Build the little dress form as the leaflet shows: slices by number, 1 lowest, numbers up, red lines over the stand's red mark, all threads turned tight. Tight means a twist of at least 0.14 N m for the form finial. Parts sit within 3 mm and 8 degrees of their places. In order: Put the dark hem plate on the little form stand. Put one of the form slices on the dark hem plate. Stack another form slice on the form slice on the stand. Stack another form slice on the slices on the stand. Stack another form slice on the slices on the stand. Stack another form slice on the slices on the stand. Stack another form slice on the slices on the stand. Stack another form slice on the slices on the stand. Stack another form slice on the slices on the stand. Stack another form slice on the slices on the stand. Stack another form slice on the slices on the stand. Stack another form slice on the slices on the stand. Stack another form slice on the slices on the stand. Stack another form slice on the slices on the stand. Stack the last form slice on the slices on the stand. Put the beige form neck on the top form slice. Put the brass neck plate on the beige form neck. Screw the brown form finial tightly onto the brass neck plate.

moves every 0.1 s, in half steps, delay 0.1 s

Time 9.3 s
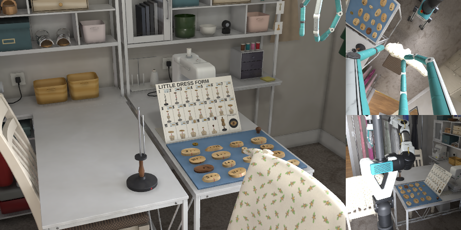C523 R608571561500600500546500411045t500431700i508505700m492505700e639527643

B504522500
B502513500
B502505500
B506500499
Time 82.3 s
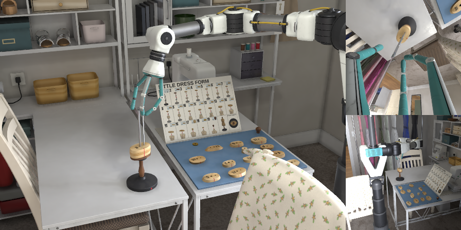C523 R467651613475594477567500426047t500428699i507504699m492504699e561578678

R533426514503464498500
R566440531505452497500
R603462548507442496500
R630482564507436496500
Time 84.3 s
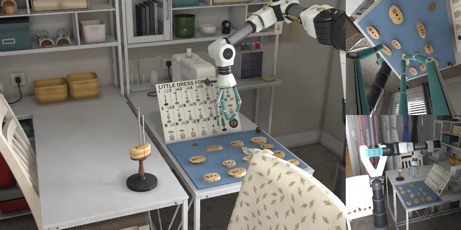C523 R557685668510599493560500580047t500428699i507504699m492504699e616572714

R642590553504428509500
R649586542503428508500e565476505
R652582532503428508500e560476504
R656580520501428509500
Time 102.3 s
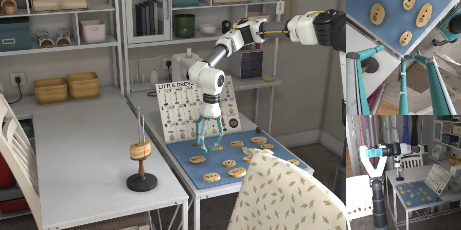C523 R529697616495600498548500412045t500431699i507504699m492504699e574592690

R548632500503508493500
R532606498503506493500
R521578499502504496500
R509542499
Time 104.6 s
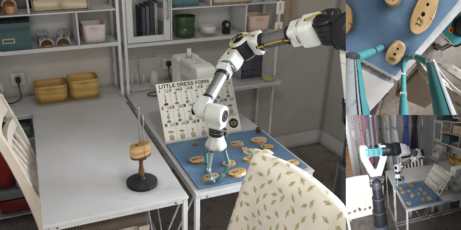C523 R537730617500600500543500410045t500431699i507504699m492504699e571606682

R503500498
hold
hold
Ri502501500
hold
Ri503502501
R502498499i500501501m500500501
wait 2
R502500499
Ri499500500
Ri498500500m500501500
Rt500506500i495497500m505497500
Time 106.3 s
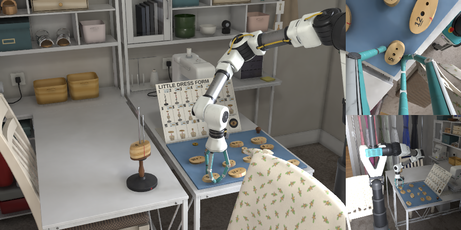C523 R537730616500600500543500410036t500438699i507503700m496502700e571607681

Rt500506500
Rt500501500i497499499m503499499
Rt500505500i491496496m508496496
Rt500507500i488494495m511494495
Rt500507500
Rt500507500
Rm511494496
R502496499
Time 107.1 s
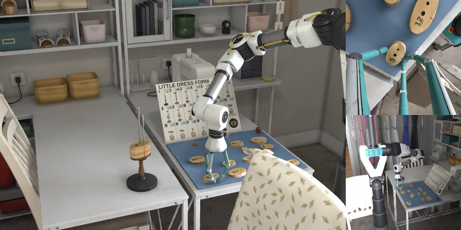C523 R537730616500600500543500410031t500443699i505502700m497502700e571607681

R502482499t500507500
R500462500
R496428498500498500500
R488396496500494500500
R471368492500492500500e501446523
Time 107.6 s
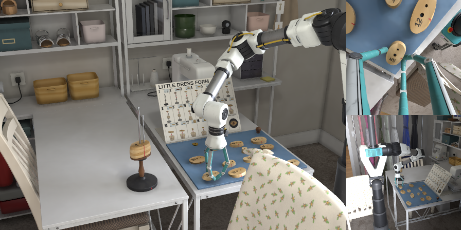C523 R537726616500600500543500410031t500443699i505502700m497502700e571605683

R455352489500490500500e495440518
R442342485500490500500
R437338484502488499500
R435338485502488499500
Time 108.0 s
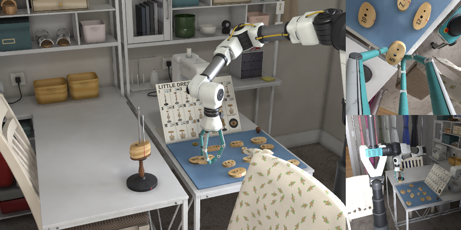C523 R530704615500600500547500412031t500443699i505502700m497502700e571596686

R435338485502488499500
R435338485500488500500
R434338483500488500500
R429342482500488500500e466452470
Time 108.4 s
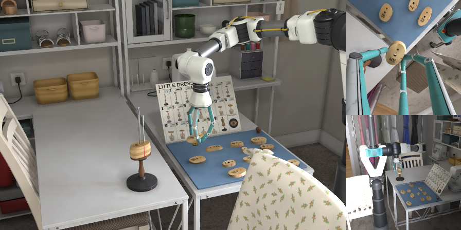C523 R519679613500600500553500415031t500443699i505502700m497502700e568589685

R418348480502488499500e458452458
R398362476500488500500e450460442
R383382474500488500500e444468424
R363410470500488500500e434470402
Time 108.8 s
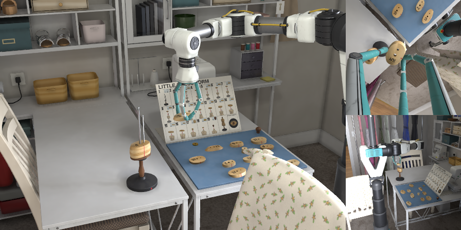C523 R508657611500600500558500419031t500443699i505502700m497502700e562581679

R352436467501488502500e433476386
R352462467501488502500e433480374
R363480470501490502500
R392494477502492503500
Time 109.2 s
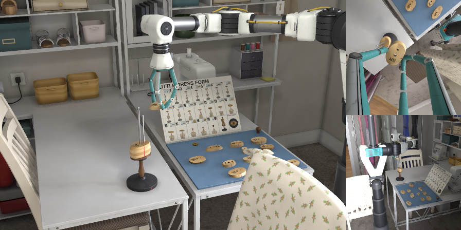C523 R483642605501600499564498423031t500443699i505502700m497502700e551577662

R423496484
R456498491
hold
hold
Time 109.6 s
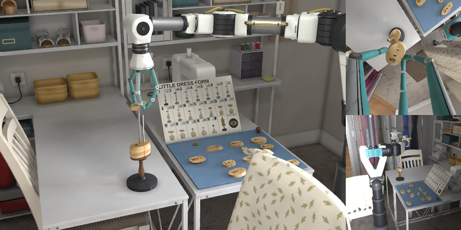C523 R468642602501600500567499426031t500443699i505502700m497502700e545575646

hold
hold
hold
hold
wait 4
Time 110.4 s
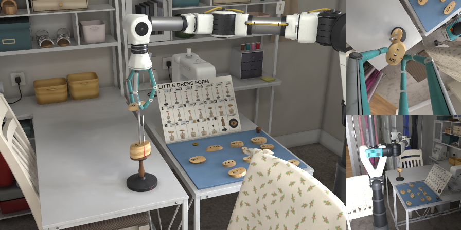C523 R467642602500600500567500426031t500443699i505502700m497502700e545575646

R503498515m511494495
R501500535t500508500i488494496
R500502555500502500500
R500504562
R501510549
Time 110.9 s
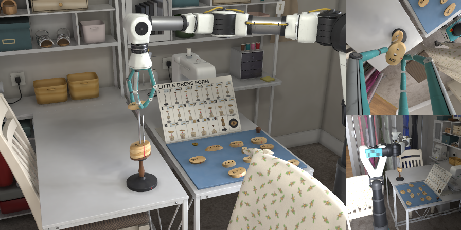C523 R466642606500600500567500425031t500443699i505502700m497502700e546575648

R502518529
R503520512
R504518502
R504516499
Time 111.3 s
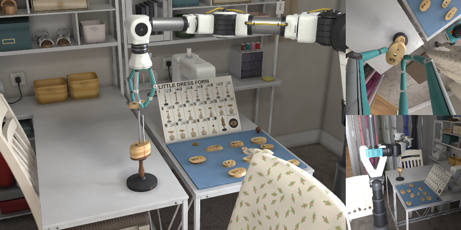C523 R466645613500600500566500425031t500443699i505502700m497501700e547577652

R504516499
R503516498
R503516498
hold
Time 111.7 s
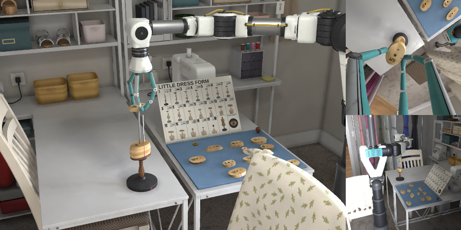C523 R466648613500600500566500425031t500443699i505502700m497502700e547578652

hold
hold
hold
hold
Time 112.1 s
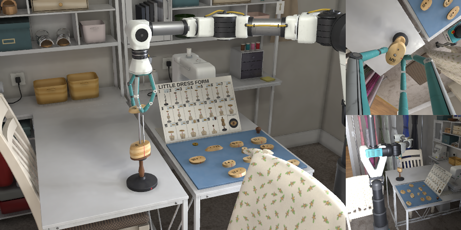C523 R466650613500600500566500425031t500443699i505502700m497502700e547579652

hold
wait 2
R506496498
R506494498
hold
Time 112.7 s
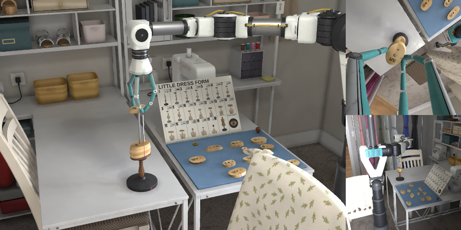C523 R466650613500600500566500425031t500443699i505502700m497501700e547579652

hold
hold
hold
R503494498
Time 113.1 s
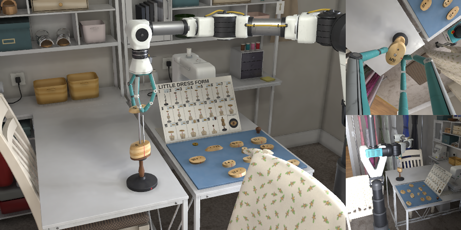C523 R466649613500600500566500425031t500443699i505502700m497501700e547579652

hold
hold
R506494498
hold
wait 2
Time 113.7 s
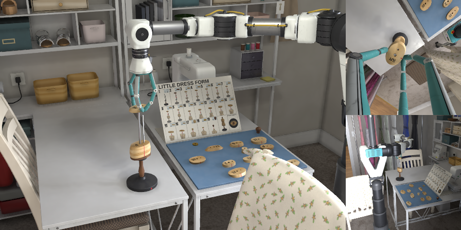C523 R466649613500600500566500425031t500443699i505502700m497501700e547578652

R502496499
hold
R502500499
R503502498
R503504498
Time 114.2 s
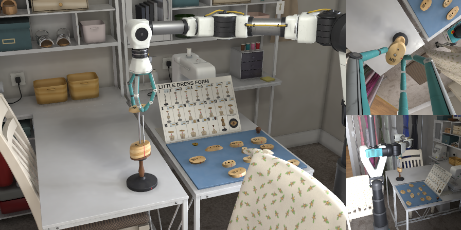C523 R466649613500600500566500425031t500443699i505502700m497501700e547578652

R503504498
hold
hold
hold
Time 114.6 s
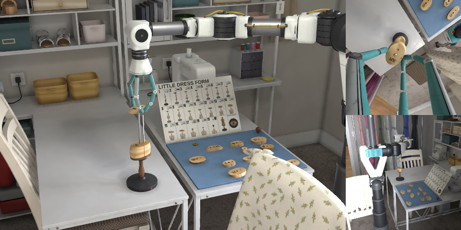C523 R466650613500600500566500425031t500443699i505502700m497501700e547579652

hold
R504514499
R504530499
R504542499
R503542498
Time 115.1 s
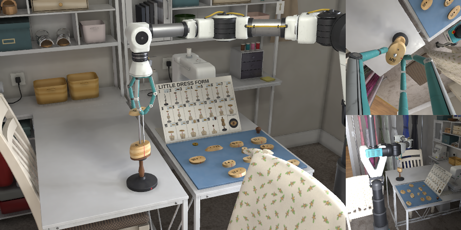C523 R466653613500600500566500425031t500443699i505502700m497501700e547580652

R503544498499502503500
R506550498498502504500
R507556503492500510500
R507560503485500517500
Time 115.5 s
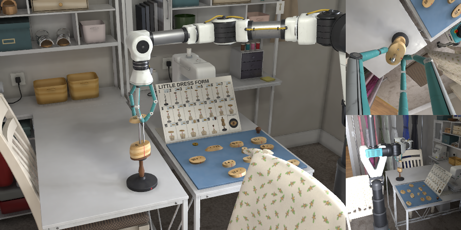C523 R466661613499600500566500424031t500443699i505502700m497502700e547583652

R509564506479500523500
R512566507477500527500
R510566505477500527500
R510564505479500526500
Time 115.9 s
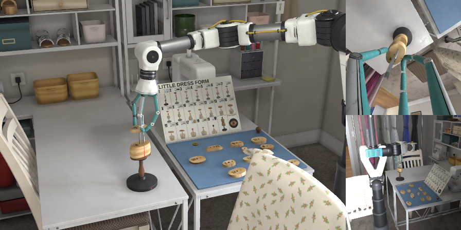C523 R466672613487599489566500425031t500444699i505502700m497502700e552590663

R508562502483500518500
R507558500
R505548497i488494495
R503538498m512494495
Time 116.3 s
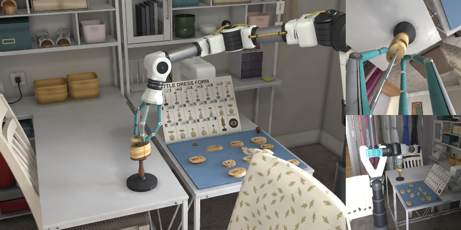C523 R466682613478596481566500425031t500444699i505502700m497501700e558595671

R503522498
hold
hold
hold
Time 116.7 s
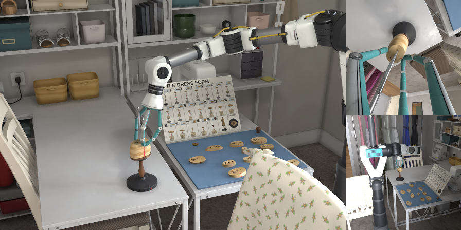C523 R466686613478596481566500425031t500444699i505502700m497501700e559598671

Rt500493500i502502500m498502500
hold
Rt500493500
Ri501501499m498502499
Rt500499500
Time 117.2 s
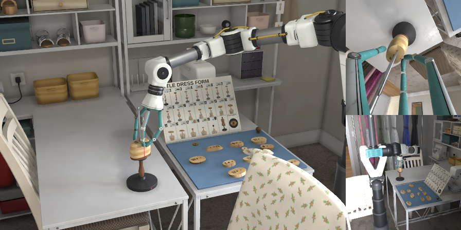C523 R466686613478596481566500425039t500437699i507504700m495503700e559598671

Rt500501500m498501500
hold
hold
Rt500501500
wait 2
R505478497
R507454496
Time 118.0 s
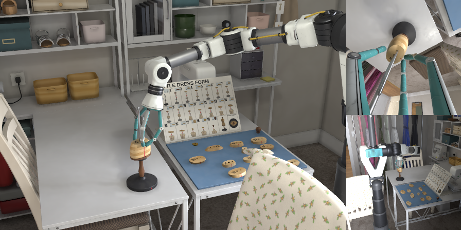C523 R466686613478596481566500425041t500437699i508504699m493504700e559598671

R507414496
R505380497
R503352498
R503338498
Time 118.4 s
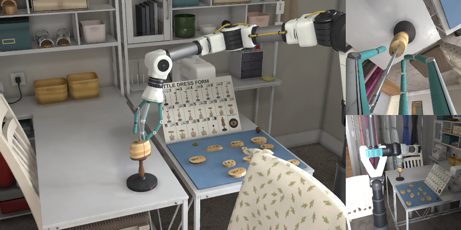C523 R467676613478596481566500425041t500437699i508504699m493504700e559594673

R503346498
R507362500502502499500
R521386510502504496500
R540404524504506495500e514456525
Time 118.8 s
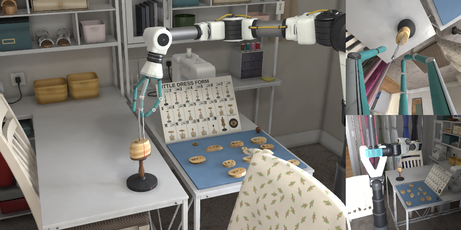C523 R467652613477595481566500425041t500437699i508504699m493504700e559585675

R572434551506508494500e541468557
R603460574506510494500
R627488592506510494500
R636508600505510492500
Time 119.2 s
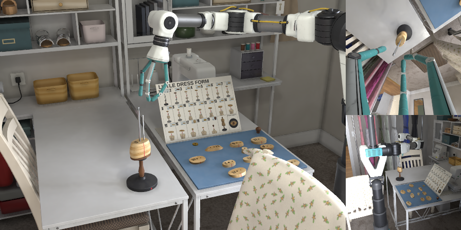C523 R475640620479596484562501422041t500437699i508504699m493504700e564579682

R639530600505510492500
R635552598505510490500
R629572592505512490500
R624586589505512490500
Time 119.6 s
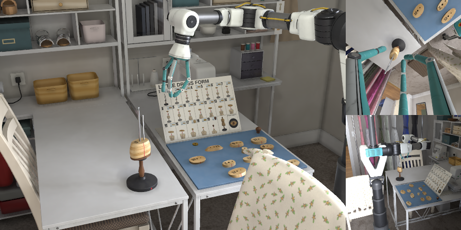C523 R497643636481597488558501418041t500437699i508504699m493504700e582578699

R619596585505510490500
R618602583503510491500
R614606581505510492500
R614606581505510492500e588476536
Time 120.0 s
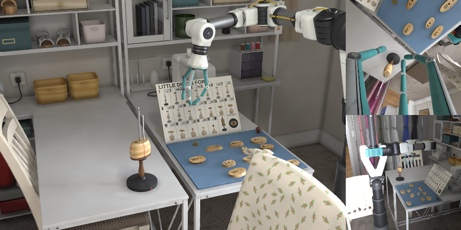C523 R516659651486599492552500415041t500437699i508504699m493504700e598575708

R613608582505510492500e580478527
R613608582503512491500e571480521
R613610582503512491500e558478515
R613608582503512491500e551476512
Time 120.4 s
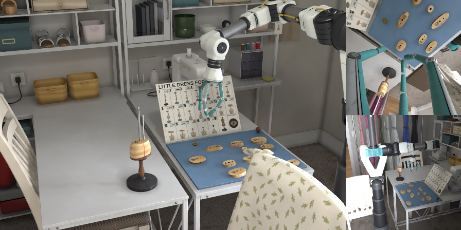C523 R534676664489599495547500412041t500437699i508504699m493504700e612572713

R613608582505510492500e542480509
R613608582505510492500e533484507
R613610582505510492500e522490505
R610610581505512492500e508498502
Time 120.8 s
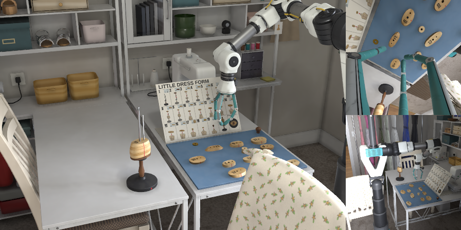C523 R552694678494600497542500409041t500437699i508504699m493504700e619568715

R599610572503510493500
R584608560503510493500
R557592539503508493500
R534570523
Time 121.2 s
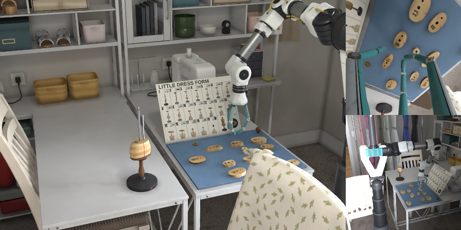C523 R567710689497600499537500407041t500437699i508504699m493504700e619569715

R514542507
hold
R503504498
hold
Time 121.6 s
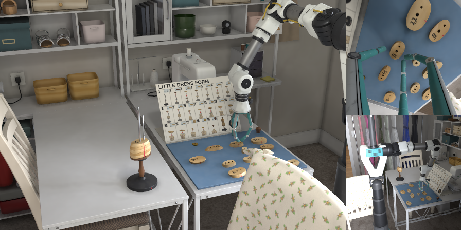C523 R572722693500600500534500406041t500437699i508504699m493504700e614572714

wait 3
R501498494
hold
hold
R499498496
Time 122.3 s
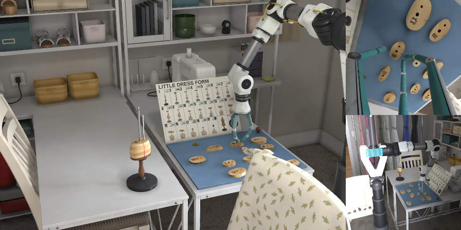C523 R572722693500600500534500406041t500437699i508504699m493504700e614572714

hold
hold
R502498496
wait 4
R504508499500502500500
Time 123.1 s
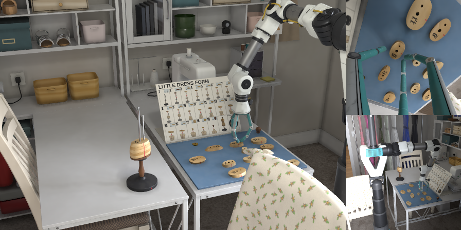C523 R572723693500600500534500406041t500437699i508504699m493504700e613573714

R507520500
R507532500
R506536498
R503532498
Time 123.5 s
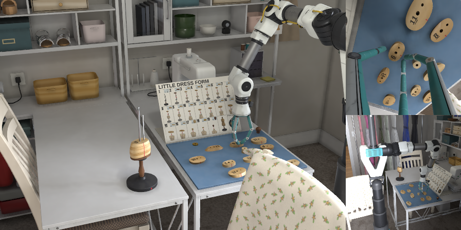C523 R573726693500600500533500406041t500437699i508504699m493504700e612574713

R505524497
R503512498
hold
hold
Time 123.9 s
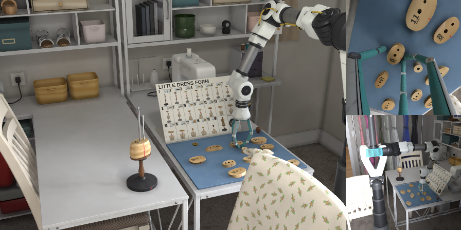C523 R573730694500600500533500406041t500437699i508504699m493504700e608577712

hold
Rt500506500i496498500m505497500
hold
Rt500505500i496498500
Rt500505500i496499500
Rt500505500
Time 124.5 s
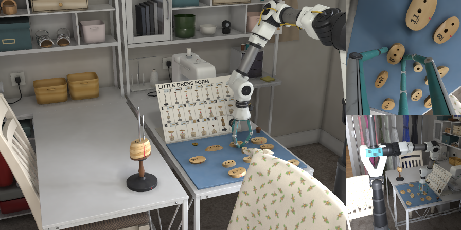C523 R573730693500600500533500406033t500443699i505502700m495503700e608577712

Rt500505500
Rt500505500
Rt500503500i494497497m507497497
Rt500507500i489494495m512494495
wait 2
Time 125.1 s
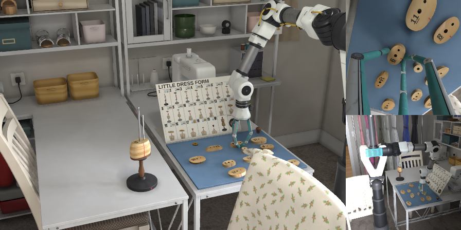C523 R573730694500600500533500406029t500448699i504502700m495503700e608577712

R502480496i489494496
R499460496
R490428488500498500500t500507499m511494495
R475404473500494500500
R451390451500490500500e540472510
